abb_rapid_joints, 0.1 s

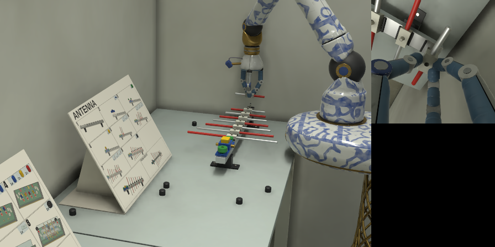R joints 10 31 -32 110 21 48 36, 400 -247 122, -3 3 -100, -1 -100 -3, 9, tips 0 -25 146, 6 4 146, -5 4 146. Torso joints 593. Base. Camera 80 1830 713, 25 -91 -33, -96 -27 2
MoveAbsJ [10.3,30.5,-32.0,110.4,21.3,47.6,36.2], vmax, fine, tool0;
g_MoveTo 9.3;
Set_thumb [0.0,-24.6,146.5];
Set_index [5.9,3.8,145.8];
Set_middle [-4.8,3.9,146.1];
Set_torso [592.5];
Set_base [0.0,0.0,0.0];

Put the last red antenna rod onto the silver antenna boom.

MoveAbsJ [10.3,31.3,-32.1,109.9,21.2,48.1,36.5], vmax, fine, tool0;
g_MoveTo 9.5;
Set_thumb [0.0,-6.9,138.8];
Set_index [-12.1,-6.9,131.9];
Set_middle [14.5,-8.7,131.8];
Set_base [-0.1,0.0,0.0];
